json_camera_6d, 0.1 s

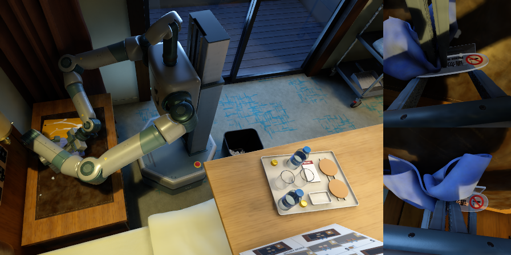R -698 156 1309, -74 65 18, 53 73 -43, 6. L -724 192 1305, -9 55 83, 61 69 -39, 90. Base. Camera 1769, 9 -55 -83
{"right": {"position": [-0.698, 0.156, 1.309], "rotation": [0.410, 0.218, 0.886, 0.533, 0.731, -0.427], "gripper": 0.006}, "left": {"position": [-0.724, 0.192, 1.305], "rotation": [0.785, -0.475, 0.397, 0.613, 0.686, -0.392], "gripper": 0.090}, "base": [0.000, 0.000, 0.000]}

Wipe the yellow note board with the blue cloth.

{"right": {"position": [-0.678, 0.183, 1.294], "rotation": [0.407, 0.218, 0.887, 0.536, 0.729, -0.426], "gripper": 0.008}, "left": {"position": [-0.723, 0.190, 1.307], "rotation": [0.791, -0.470, 0.393, 0.606, 0.690, -0.395], "gripper": 0.090}, "base": [0.000, 0.000, 0.000]}
